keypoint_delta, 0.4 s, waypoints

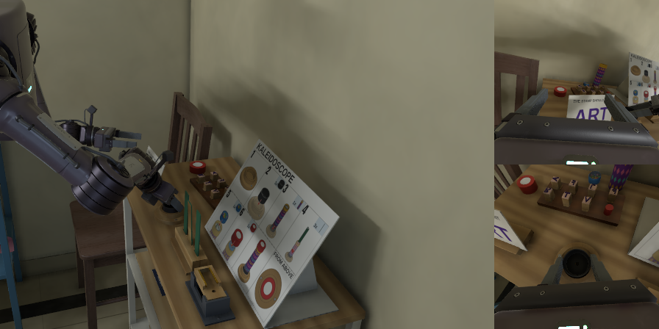R -173 776 1298, 37 79 49, 79 0 -61, 52. L -323 689 1542, 100 7 5, 7 -17 -98, 110. Base. Camera 818, 3 44 90, 100 -6 0

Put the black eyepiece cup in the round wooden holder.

R501501499478501515518502487 L500499499500501500500501501 B500500500
